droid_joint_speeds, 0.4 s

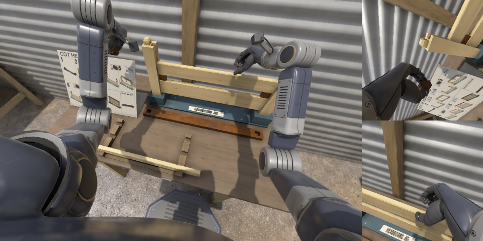R joints 5 51 -11 82 26 -80 22, 651 -78 1004, 14 47 -87, 99 0 16, 31, tips 15 24 124, 22 70 125, 4 70 126, -13 71 122, -28 72 109. L joints 33 60 -24 96 6 -105 -26, 555 401 1067, 6 57 -82, -99 10 0, 12, tips 15 -33 124, 23 -60 125, 7 -60 125, -10 -42 56, -22 -42 51. Torso joints 531. Base. Camera 103 19 1380, 53 14 -84, 25 -97 0

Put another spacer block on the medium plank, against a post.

[0.00, 0.00, 0.00, 0.00, 0.00, 0.00, 0.00, 0.68, 0.000, 0.000, 0.000, 0.000, 0.000, 0.000, 0.000, 0.000, 0.000, 0.000, 0.000, 0.000, 0.000, 0.000, 0.000, -0.53, 0.45, -0.12, -0.48, -0.23, -0.16, 0.42, 1.00, -0.001, 0.003, 0.000, 0.000, 0.000, 0.000, 0.000, 0.003, -0.002, 0.001, -0.004, -0.002, 0.000, 0.000, 0.000, 0.000, 0.000, 0.000, 0.000]
